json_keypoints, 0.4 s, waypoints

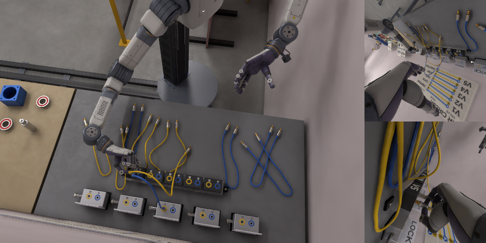R 362 -759 80, 82 -48 -31, 51 86 1, 1, tips 18 35 106, 18 58 109, 6 45 63, -10 43 56, -22 42 51. L 540 -250 330, 55 -84 2, 71 48 52, 96, tips 15 12 123, 21 -106 124, 4 -106 125, -13 -107 122, -28 -104 102. Base. Camera 680 -779 1184, -27 28 -92, 74 67 -1
{"right": {"points": [264.4, -700.8, 117.8, 357.1, -767.9, 80.0, 367.9, -749.8, 80.2], "thumb": [17.8, 35.3, 105.8], "index": [18.2, 57.7, 108.5], "middle": [6.3, 45.0, 62.7], "ring": [-10.1, 43.2, 55.8], "little": [-21.8, 41.5, 51.0]}, "left": {"points": [474.1, -150.2, 327.5, 580.8, -222.9, 360.4, 498.9, -278.1, 299.6], "thumb": [15.0, 12.0, 123.1], "index": [21.1, -105.7, 124.2], "middle": [4.0, -106.2, 125.3], "ring": [-12.6, -106.9, 121.6], "little": [-28.2, -104.4, 102.2]}, "base": [0.0, 0.0, 0.000]}

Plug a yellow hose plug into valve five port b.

{"right": {"points": [261.0, -699.4, 112.5, 351.4, -764.8, 67.3, 361.8, -747.4, 67.4], "thumb": [20.2, 49.4, 98.4], "index": [21.2, 44.8, 100.1], "middle": [6.3, 44.2, 63.3], "ring": [-10.0, 42.8, 55.7], "little": [-21.1, 40.7, 51.8]}, "left": {"points": [473.9, -150.0, 327.6, 580.6, -222.7, 360.6, 498.7, -277.9, 299.7]}}
